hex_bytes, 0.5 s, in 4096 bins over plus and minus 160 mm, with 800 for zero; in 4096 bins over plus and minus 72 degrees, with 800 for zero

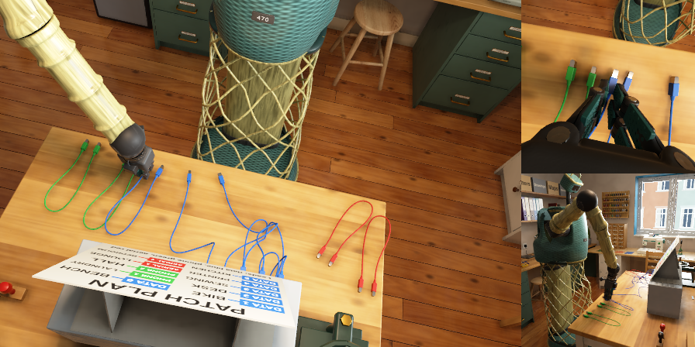R -223 1093 616, 3 98 19, 95 4 -32, 11. Base. Camera 1146, 10 86 49, 99 -12 0

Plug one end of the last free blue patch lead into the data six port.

62F90758AA1575E519F38800800800
